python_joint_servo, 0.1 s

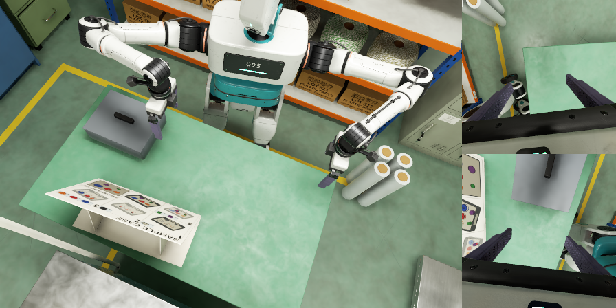R joints 121 66 -96 125 -67 101 -19, 333 -270 202, 0 0 -100, -98 18 0, 128. L joints 128 68 -122 116 103 -88 124, 389 328 131, 0 0 -100, 98 -17 0, 128. Torso joints 302. Base. Camera 876 -44 1171, -42 2 -91, -14 99 8
right.servo_j([2.104, 1.158, -1.674, 2.190, -1.167, 1.759, -0.331])
right.gripper.move(0.128)
left.servo_j([2.227, 1.185, -2.124, 2.030, 1.804, -1.530, 2.169])
left.gripper.move(0.128)
torso.move(0.302)
base.move(0.000, 0.000, 0.000)

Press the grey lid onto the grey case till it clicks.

finish()
